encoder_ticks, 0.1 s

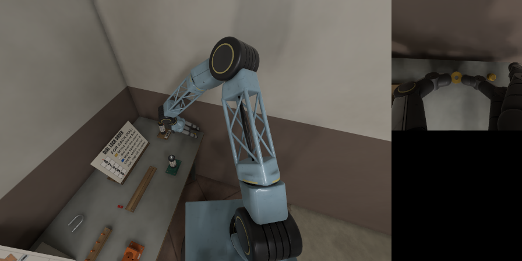R joints -6 49 34 107 -78 50 -157, 700 266 20, 35 -26 -90, -37 -92 12, 18, tips 0 -23 157, 30 114 165, 0 19 160, -30 114 166. Torso joints 452. Base. Camera 18 200 819, 64 -3 -76, -4 -100 0
1981,2604,2438,3268,1164,2615,258,18,0,-23,157,30,114,165,0,19,160,-30,114,166,452,0,0,2048

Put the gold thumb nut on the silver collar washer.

2002,2554,2470,3276,1229,2631,212,3,0,-20,156,30,106,170,0,15,158,-30,106,170,452,0,0,2048
